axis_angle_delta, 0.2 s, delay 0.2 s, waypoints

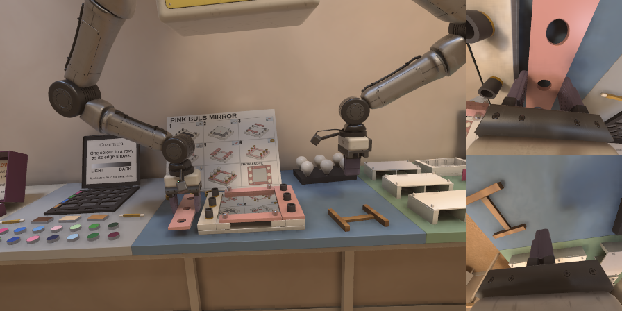R 147 -292 98, 0 1 -100, 100 0 0, 0. L 93 191 35, -1 0 -100, -4 100 0, 54. Base. Camera -645 -13 361, 97 7 -24, 6 -100 -8

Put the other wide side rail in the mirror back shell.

right position: 0.0 0.0 0.0
left position: 0.0 0.0 4.1; rotation: -0.27 -0.96 0.02 0.7; gripper: 4.4
base: 0.0 0.0 0.0
